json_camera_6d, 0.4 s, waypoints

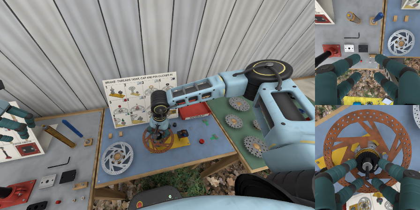R 8 136 562, 0 66 75, -97 -17 15, 33, tips 19 -25 131, 19 25 131, -19 15 129, -19 -15 129. L -410 77 329, 0 66 75, 98 -16 14, 24, tips 19 20 131, 19 -20 131, -19 -20 131, -19 20 131. Base. Camera 1398, 0 -66 -76
{"right": {"position": [0.008, 0.136, 0.562], "rotation": [-0.227, 0.733, -0.642, -0.974, -0.170, 0.150], "gripper": 0.033, "thumb": [0.019, -0.025, 0.131], "index": [0.019, 0.025, 0.131], "middle": [-0.019, 0.015, 0.129], "ring": [-0.019, -0.015, 0.129]}, "left": {"position": [-0.410, 0.077, 0.329], "rotation": [-0.210, -0.737, 0.642, 0.978, -0.157, 0.139], "gripper": 0.024, "thumb": [0.019, 0.020, 0.131], "index": [0.019, -0.020, 0.131], "middle": [-0.019, -0.020, 0.131], "ring": [-0.019, 0.020, 0.131]}, "base": [0.000, 0.000, 0.000]}

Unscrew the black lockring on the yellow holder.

{"right": {"position": [0.008, 0.136, 0.562], "rotation": [-0.225, 0.733, -0.641, -0.974, -0.169, 0.149], "gripper": 0.041, "thumb": [0.019, -0.029, 0.131], "index": [0.019, 0.030, 0.131], "middle": [-0.019, 0.020, 0.129], "ring": [-0.019, -0.020, 0.129]}, "left": {"position": [-0.410, 0.077, 0.329], "rotation": [-0.210, -0.738, 0.641, 0.978, -0.157, 0.140], "gripper": 0.024, "thumb": [0.019, 0.019, 0.131], "index": [0.019, -0.020, 0.131], "middle": [-0.019, -0.020, 0.131], "ring": [-0.019, 0.020, 0.131]}, "base": [0.000, 0.000, 0.000]}
